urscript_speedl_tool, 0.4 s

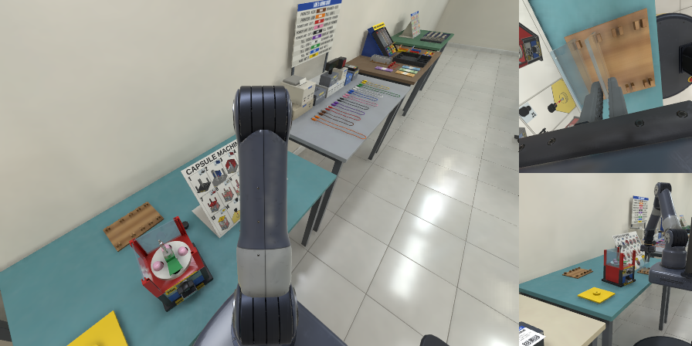R 1 706 488, 0 100 -1, 75 -1 -66, 11. Base. Camera 1560, 0 70 72, 100 0 0

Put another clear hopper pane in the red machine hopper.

speedl(in_tool([-0.001, 0.001, -0.011, 0.00, 0.00, 0.00]), a=5)
rq_move(255)
set_base([0.000, 0.000, 0.000])
